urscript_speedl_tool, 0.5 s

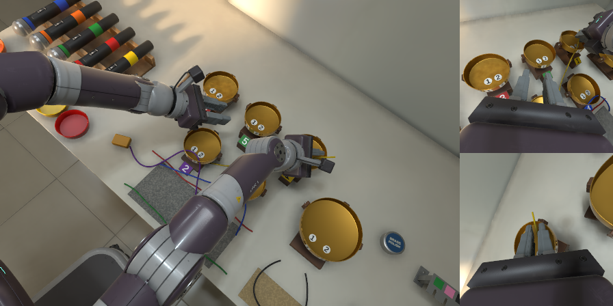R 286 654 282, 74 62 25, -3 40 -92, 13. L 40 621 378, 80 57 20, 24 0 -97, 30. Camera 749, 9 91 40, 100 -10 0

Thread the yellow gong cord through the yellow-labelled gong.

speedl(in_tool([-0.015, -0.001, -0.005, 0.17, -0.29, 0.13]), a=5) # right
rq_move(221) # right
speedl(in_tool([0.000, 0.000, 0.000, 0.00, 0.00, 0.00]), a=5) # left
rq_move(174) # left
